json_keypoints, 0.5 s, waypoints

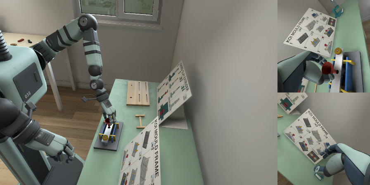R 404 -300 329, 1 0 -100, 100 -1 1, 34, tips 12 16 104, 20 63 105, 5 63 105, -8 34 55. L 451 51 126, 1 0 -100, -77 63 -1, 38, tips 13 -14 104, 18 -65 106, 3 -64 106, -9 -34 55. Base. Camera 637 -561 792, -5 80 -60, 99 10 6
{"right": {"points": [403.3, -300.5, 448.7, 377.3, -299.8, 328.5, 431.5, -300.1, 329.0], "thumb": [12.3, 16.1, 104.2], "index": [19.9, 62.6, 105.3], "middle": [4.9, 63.2, 105.1], "ring": [-8.2, 33.5, 55.5]}, "left": {"points": [449.5, 50.9, 246.3, 428.9, 69.4, 126.0, 473.5, 32.8, 126.6], "thumb": [13.5, -14.0, 104.3], "index": [18.4, -65.1, 106.4], "middle": [2.9, -63.6, 106.1], "ring": [-8.5, -34.0, 55.3]}, "base": [0.0, 0.0, 0.000]}

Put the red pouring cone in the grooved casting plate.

{"right": {"points": [403.5, -299.7, 448.9, 377.3, -299.2, 328.6, 431.9, -299.6, 329.1], "thumb": [11.7, 15.8, 104.2], "index": [19.9, 62.5, 105.3], "middle": [5.0, 63.5, 105.4], "ring": [-8.2, 33.5, 55.6]}, "left": {"points": [447.7, 55.0, 238.6, 429.0, 69.2, 117.8, 471.5, 34.5, 119.6], "thumb": [13.2, -16.5, 104.5], "index": [18.3, -65.3, 106.6], "middle": [3.1, -62.7, 106.4], "ring": [-8.5, -34.0, 55.4]}, "base": [0.1, 0.1, 0.000]}
